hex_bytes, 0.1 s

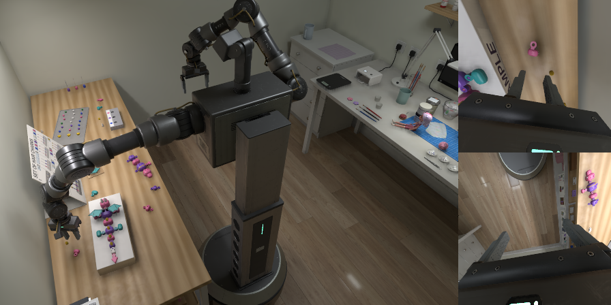R -169 882 1436, 0 100 0, -89 0 -46, 110. L -678 1232 801, 0 100 0, -100 0 2, 37. Base. Camera 1299, 0 68 73, 100 0 0

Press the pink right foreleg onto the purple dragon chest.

8008008008008008000008657D1838800800800A95800800800
